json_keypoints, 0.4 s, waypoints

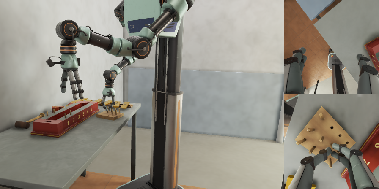R 153 -310 817, 9 2 -100, 94 -35 8, 0, tips 0 -8 145, 12 10 147, -12 6 145. L 601 154 1055, 0 0 -100, 0 -100 0, 126, tips 0 75 145, 12 -74 147, -12 -74 147. Base. Camera 923 969 1222, -63 -75 -20, -77 64 2
{"right": {"points": [141.7, -312.7, 936.2, 143.4, -306.2, 816.0, 162.1, -313.1, 817.5], "thumb": [0.0, -7.9, 145.4], "index": [11.5, 9.5, 147.1], "middle": [-11.5, 5.6, 145.3]}, "left": {"points": [601.0, 154.1, 1174.9, 600.8, 81.2, 1054.8, 600.6, 227.3, 1055.0], "thumb": [0.0, 75.1, 145.4], "index": [11.5, -74.1, 146.5], "middle": [-11.5, -74.1, 146.5]}, "base": [0.0, 0.0, 0.000]}

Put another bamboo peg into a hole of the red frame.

{"right": {"points": [141.3, -313.1, 955.2, 143.3, -306.7, 835.0, 162.0, -313.6, 836.6], "thumb": [0.0, -0.9, 142.8], "index": [11.5, 0.5, 144.1], "middle": [-11.5, 3.3, 144.4]}, "left": {"points": [600.7, 154.2, 1175.0, 600.6, 81.2, 1055.0, 600.5, 227.3, 1055.0]}, "base": [-0.3, 0.3, 0.000]}
